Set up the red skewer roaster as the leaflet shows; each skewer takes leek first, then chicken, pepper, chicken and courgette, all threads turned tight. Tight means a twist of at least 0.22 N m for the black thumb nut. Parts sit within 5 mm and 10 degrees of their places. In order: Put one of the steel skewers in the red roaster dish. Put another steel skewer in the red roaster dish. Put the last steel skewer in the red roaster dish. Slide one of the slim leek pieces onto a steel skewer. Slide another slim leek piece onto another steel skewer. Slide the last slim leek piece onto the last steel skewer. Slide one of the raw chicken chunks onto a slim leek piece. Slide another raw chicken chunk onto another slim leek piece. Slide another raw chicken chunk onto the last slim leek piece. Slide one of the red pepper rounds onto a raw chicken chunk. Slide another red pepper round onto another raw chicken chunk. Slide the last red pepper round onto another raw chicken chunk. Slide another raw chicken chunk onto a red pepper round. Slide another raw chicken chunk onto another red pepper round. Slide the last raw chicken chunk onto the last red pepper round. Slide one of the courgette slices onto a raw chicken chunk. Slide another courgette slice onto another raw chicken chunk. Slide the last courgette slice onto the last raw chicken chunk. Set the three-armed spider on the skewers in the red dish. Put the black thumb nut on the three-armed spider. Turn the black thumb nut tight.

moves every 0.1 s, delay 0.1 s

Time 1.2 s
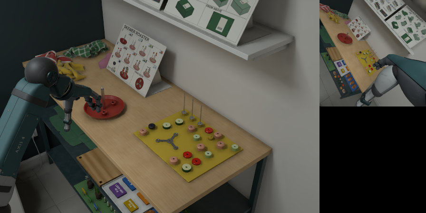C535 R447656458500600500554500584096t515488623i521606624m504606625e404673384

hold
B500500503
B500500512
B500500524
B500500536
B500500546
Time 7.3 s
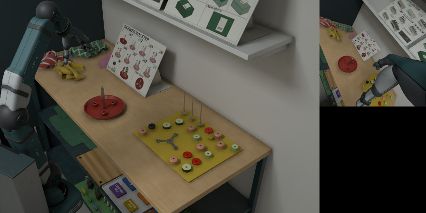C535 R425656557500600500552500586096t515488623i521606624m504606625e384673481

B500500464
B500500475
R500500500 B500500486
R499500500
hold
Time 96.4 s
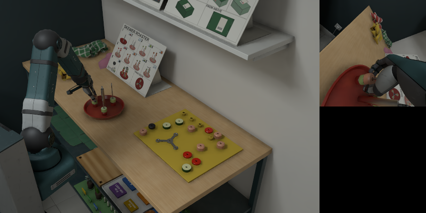C535 R418755635533594509474500596041t515519624i524575625m507574626e403638545

Rm500504500
hold
hold
R500487500
R500472500
R500457500
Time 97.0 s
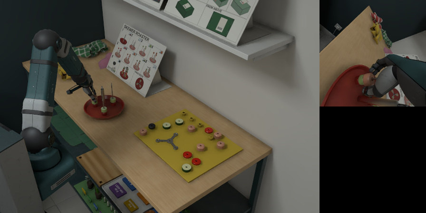C535 R418751635533594509474500596047t515516625i524577625m507578626e402636542

R501449499
R506448496500503501500
R514452492500506502500
R527469486500510504500
R538486480500514505500
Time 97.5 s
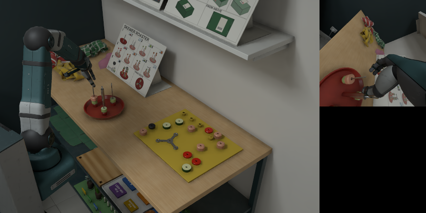C535 R422726632532595508479498598047t515516625i524577625m507578626e401628527

R543498477501517506500
R545502476501518506500
R545504475502518505500
R546504475502518505500
R546504474502518505500
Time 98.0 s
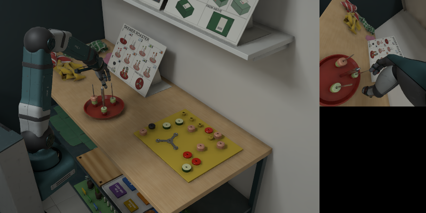C535 R443726620523597502510495599047t515516625i524577625m507578626e405626521

R546505473502518505500
R545506473502518505500
R545507472503518505500
R544508471503518505500
R544508470503518505500
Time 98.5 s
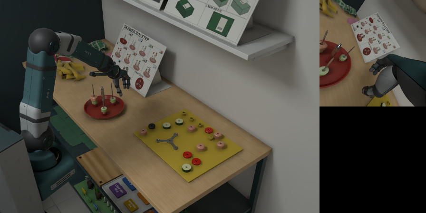C535 R465729607513599501543493590047t515516625i524577625m507578626e411626519

R544508470503518504500
R544509470503518504500
R543509470503518504500
R543509470504518504500
R543509469504517503500
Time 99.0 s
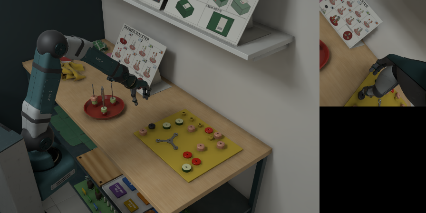C535 R484733594505600504568494573047t515516625i524577625m507578626e417628518

R543508469504517503500
R543508469504517503500
R542509470504517503500
R542509469504517503500
R542509469505516503500
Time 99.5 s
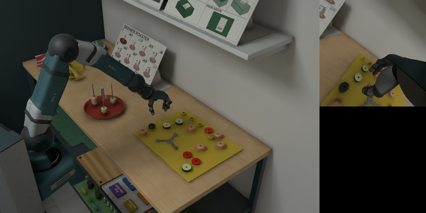C535 R505738579501599511588494548047t515516625i524577625m507578626e426631517

R542508469505516502500
R542509469505516502500
R541509469505516502500
R541509469505515502500
R541508469505515502500
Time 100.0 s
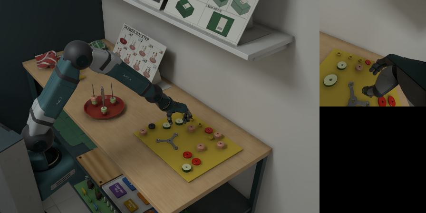C535 R529743563500598521598497517047t515516625i524577625m507578626e440637515

R541509470505514502500
R538515472505513502500
R533521475504512501500
R522524482503508500500
R511524490
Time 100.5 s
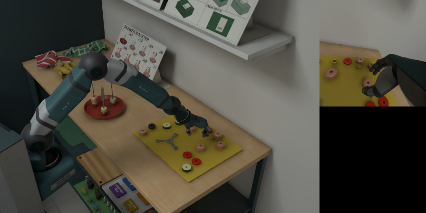C535 R546749550501596528600500495047t515516625i524577625m507578626e451645513

R503515496
R501506498
hold
hold
R500510502
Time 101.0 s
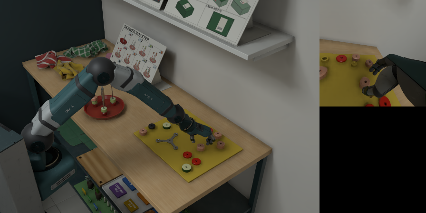C535 R549756548503596529600500492047t515516625i524577625m507578626e455649513

R501520504
R501523504
R500520502
R500512500
R500504500
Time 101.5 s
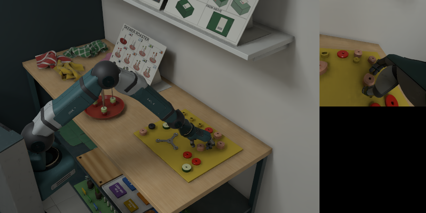C535 R550765549502596529600500492047t515516625i524577625m507578626e459654514

hold
Rt500506500i500496501m500494500
hold
Rt500506500i500495500m500494500
Rt500505500i500493500m500494500
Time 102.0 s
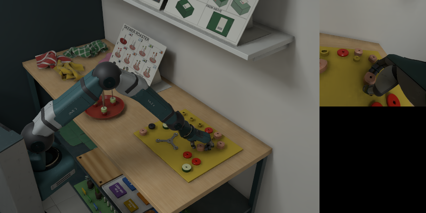C535 R550765549503596529600500492036t515522625i524573626m507572626e459654514

Rt500504500i500493500m500494500
Rt500504500i500494500m500494500
Rt500503499i499498499m499499499
Rt501508498i499498499m499498498
hold
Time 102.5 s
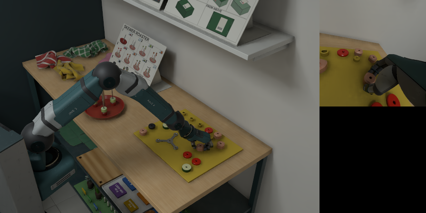C535 R550765549503596529600500492030t515523625i524568626m506568626e459654514

Rt501508498i500496499m500496499
Rt500507499
hold
hold
R500491500
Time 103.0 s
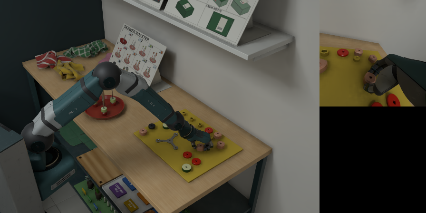C535 R550765549503596529600500492029t515524624i524568625m506568625e459654514

R499482500500500500500
R496470502
R491462506500499500500
R479463515500496500500
R466470523500494500500
